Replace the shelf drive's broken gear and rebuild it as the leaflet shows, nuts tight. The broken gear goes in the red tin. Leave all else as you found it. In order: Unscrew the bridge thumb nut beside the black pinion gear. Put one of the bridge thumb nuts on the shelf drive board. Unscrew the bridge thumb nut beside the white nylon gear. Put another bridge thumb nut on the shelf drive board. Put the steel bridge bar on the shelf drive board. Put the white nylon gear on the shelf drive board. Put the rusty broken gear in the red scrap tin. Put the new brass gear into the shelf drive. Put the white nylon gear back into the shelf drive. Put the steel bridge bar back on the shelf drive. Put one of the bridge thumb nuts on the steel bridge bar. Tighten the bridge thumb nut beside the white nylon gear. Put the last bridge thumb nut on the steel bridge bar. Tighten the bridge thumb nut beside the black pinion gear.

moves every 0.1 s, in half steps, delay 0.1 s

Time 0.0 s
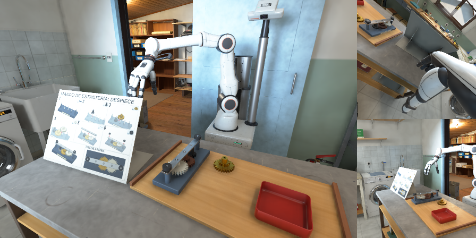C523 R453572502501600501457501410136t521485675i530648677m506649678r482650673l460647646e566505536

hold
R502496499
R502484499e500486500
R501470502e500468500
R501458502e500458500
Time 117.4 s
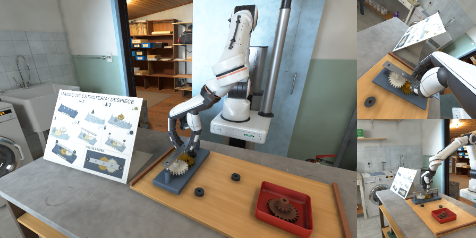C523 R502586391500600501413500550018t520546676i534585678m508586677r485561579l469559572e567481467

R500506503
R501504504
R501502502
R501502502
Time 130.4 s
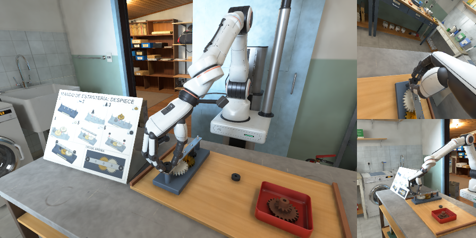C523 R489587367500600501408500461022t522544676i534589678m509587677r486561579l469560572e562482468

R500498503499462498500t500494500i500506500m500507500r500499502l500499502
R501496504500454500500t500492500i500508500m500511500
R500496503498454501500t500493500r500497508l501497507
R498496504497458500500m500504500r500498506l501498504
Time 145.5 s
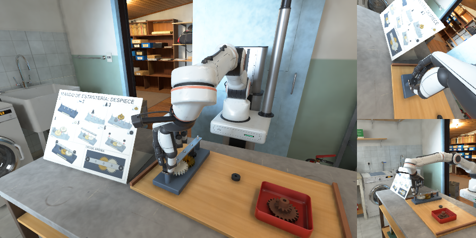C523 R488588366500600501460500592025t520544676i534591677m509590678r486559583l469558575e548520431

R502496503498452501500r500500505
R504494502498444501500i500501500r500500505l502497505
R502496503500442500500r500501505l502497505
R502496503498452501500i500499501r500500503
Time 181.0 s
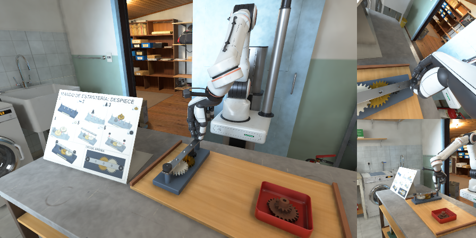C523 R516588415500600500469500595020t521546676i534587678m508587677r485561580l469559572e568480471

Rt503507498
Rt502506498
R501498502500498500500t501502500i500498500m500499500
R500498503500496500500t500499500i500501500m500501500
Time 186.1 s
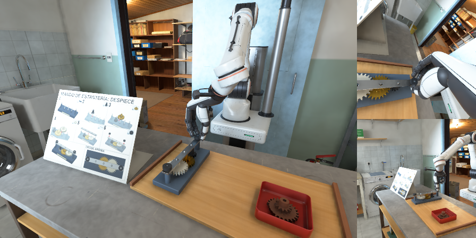C523 R516588415500600501449500586025t518543676i534590678m508589677r486559581l469559574e570478474

R502500503500446500500t503496500i499505500r500499509l501498506
R502498503500440500500m500502501r500500507l500499505
R500498503498440501500r500499504l501497505
R501500502498452501500r500500503l501498504
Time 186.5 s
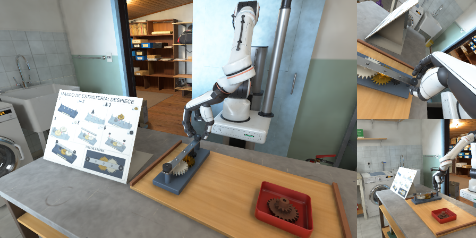C523 R516588415501600501419500559036t520538676i534596678m508595678r486557590l469557580e574475484

R502502503498468501500t501499501r500500503l501499504
R500500503498484501500
Rr500500502
Rm501500500
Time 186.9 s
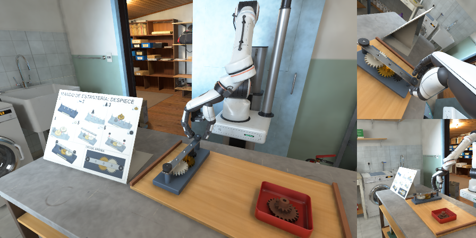C523 R517588415500600500408500540037t521537677i533596678m508595678r486557593l470556584e577474492

R500500500
Rt500504500i500498500m500497500
Rt500509500i500492500m500491500
R500498503500502500500t500506500i500489500m500494500
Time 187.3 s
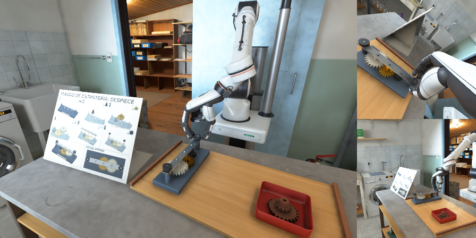C523 R517589415500600500409500541034t521539677i533595678m509594678r486557594l470556585e577474492

R500498503500504500500t500505500i500495500m500494500
R498500501500504500500t500501500i500500499m500499500
R500500500500506500500t501511497i499496498m500495498r500501498l501500498
R501500502500510500500t502521493i499491497m499492496r500500496l501500496
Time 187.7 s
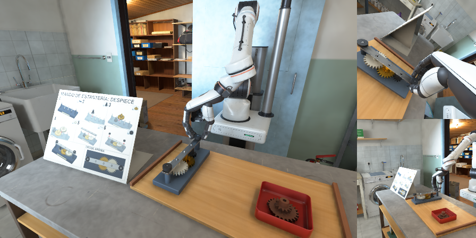C523 R517589415500600500410500543023t521543677i534588678m509587678r486557594l470556585e577474491

R498500501500522500500r500500496
R498498501500536500500i499491498m499491496r500500496l501501496
R498498501500554500500t504521494i498491498m500490496r500500496l501501496
R498498501500566497500t505524492i498490497m500488495r500500496
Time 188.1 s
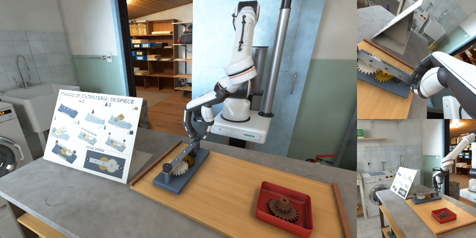C523 R517589415499600500421500561020t519545676i534586677m508587678r486557589l470557580e575475486

R498498501500568497500t507527491i498490496m500486494r500501496l500501497
R500498503502562499500t509527491i498490497r500501496l500501497
R502500503502538499500i498492497m498484493r499501496l500501497
R501500504500514497500t511525492r499501497l500501497
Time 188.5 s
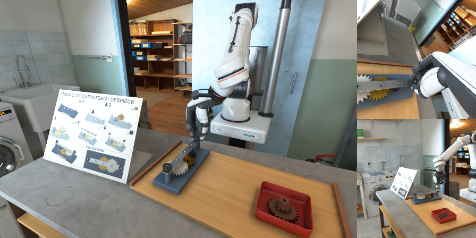C523 R516589414499600500457499590017t516547675i534584677m510588678r487557583l470558575e570478474

hold
R501498504t511525492i497491497m500486494r500502498l500501498
Rt508519494i498493498m500490496
Rt503506499i499497500m500496499r500500501l500500501
R501496504t500499500i500501500m499500500r500499501
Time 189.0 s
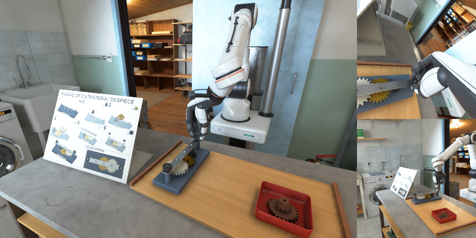C523 R516589414500600500459500591017t517547676i534584677m508587677r486559580l469559573e569479473

Rt500499500m500501500
R500494503t500499499i500502499m500502499
R501480502t500499500i500502500m500503500
R502462503t501495500i500506500m500506500r500499502l501499501
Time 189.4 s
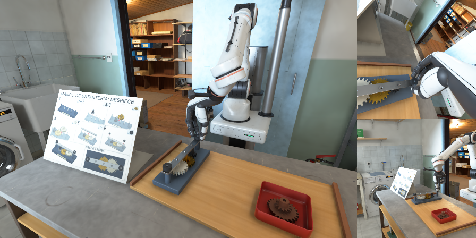C523 R516588415501600500459500591023t517544676i535587677m508589677r486558581l469559574e569479473

R503440508t502489501i499512501m500511501r500499506l500499502
R506424511t503484501i499517501m501515500r500499505l501497505
R508414517t503482501i499518501m501517500l501496505
R511414517t502482500i500518500m501517500r500500503l501497505
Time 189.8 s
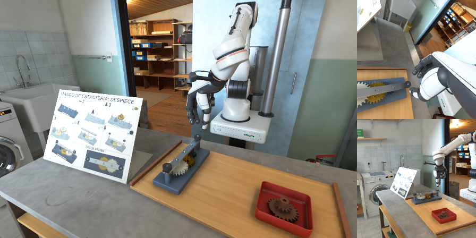C523 R517576416500600500459500591045t519534677i534599678m508600678r486557586l469557576e571477478

R511426517
R508442514r500500503l501500503
R506458511r500500503
R503472508r500500503l501501502
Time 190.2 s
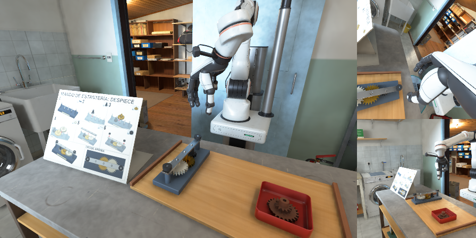C523 R519558419500600500460500591080t521516677i534617678m509617678r486557590l470554582e574475485

R501488504r500500503l500501502
hold
hold
hold
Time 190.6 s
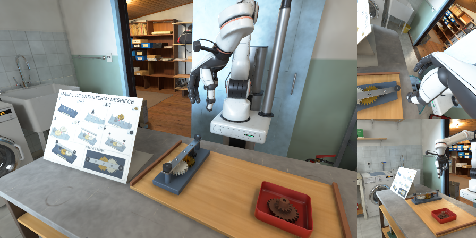C523 R520556420500600500459500591080t521516677i534617678m509617678r486557593l470555584e575475486

hold
hold
hold
hold
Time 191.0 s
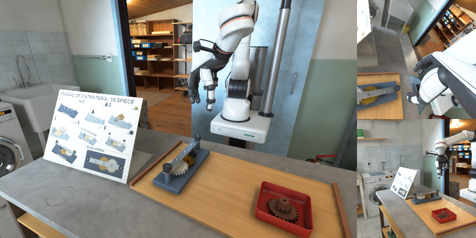C523 R520556420500600500459500591080t521516677i534617678m509617678r486557593l470555584e574475486

hold
hold
hold
hold
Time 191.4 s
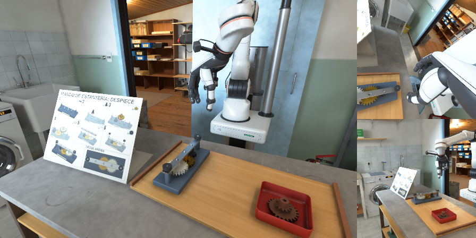C523 R520556420500600500459500591080t521516677i534617678m509617678r486557593l470555584e574475486

done
